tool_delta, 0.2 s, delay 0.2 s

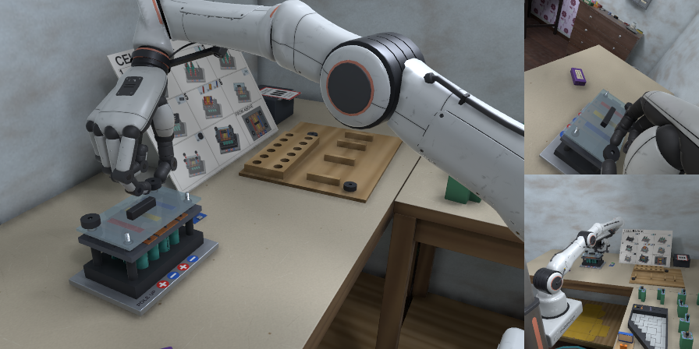R -177 371 705, 9 99 -8, -40 -3 -91, 11, tips 23 43 155, 25 88 157, 9 61 105, -14 57 93, -30 56 85. Base. Camera 469, 0 44 90, 100 0 0

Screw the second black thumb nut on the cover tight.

R500500501496499529489t503517492i503483491m500500493r500500494l502500494 B500500500
